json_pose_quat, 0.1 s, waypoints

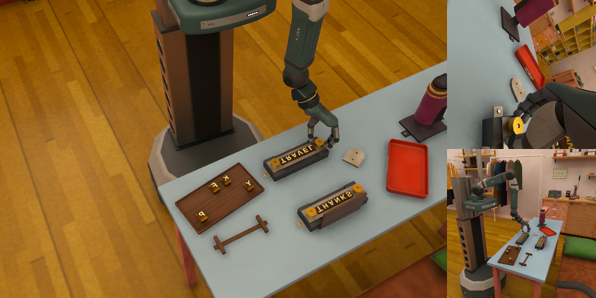R 478 198 771, 23 -21 -95, 67 74 0, 28, tips 15 25 124, 23 68 126, 6 68 125. Camera 1162 -397 1894, -55 22 -80, 38 92 -1
{"arm": {"position": [0.478, 0.198, 0.771], "rotation": [0.146, 0.353, 0.922, -0.057], "gripper": 0.028, "thumb": [0.015, 0.025, 0.124], "index": [0.023, 0.068, 0.126], "middle": [0.006, 0.068, 0.125]}}

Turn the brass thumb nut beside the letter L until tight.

{"arm": {"gripper": 0.008, "thumb": [0.016, 0.038, 0.121], "index": [0.023, 0.058, 0.124], "middle": [0.006, 0.060, 0.123]}}
